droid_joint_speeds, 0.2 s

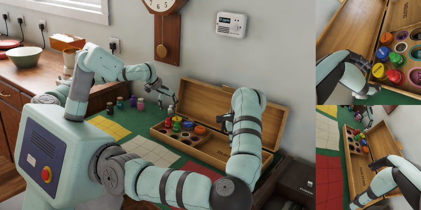R joints 5 102 43 108 146 -88 9, 480 -350 202, 0 0 -100, 70 72 0, 81, tips 13 -10 103, 18 89 104, 3 90 105. L joints 102 53 -60 94 99 -79 48, 642 54 110, 1 0 -100, -77 63 0, 39, tips 13 -14 104, 18 -65 105, 3 -65 105. Torso joints 80. Base. Camera -282 -744 733, 66 61 -45, 68 -73 0

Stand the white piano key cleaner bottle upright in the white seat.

[0.00, 0.00, 0.00, 0.00, 0.00, 0.00, 0.00, 0.00, 0.000, 0.000, 0.000, 0.000, 0.000, 0.000, 0.000, 0.000, 0.000, 0.02, 0.15, -0.08, 0.06, -0.16, -0.07, 0.50, 0.50, 0.000, 0.000, 0.000, 0.000, -0.006, 0.000, 0.000, -0.008, 0.000, 0.000, 0.000, 0.000, 0.00]
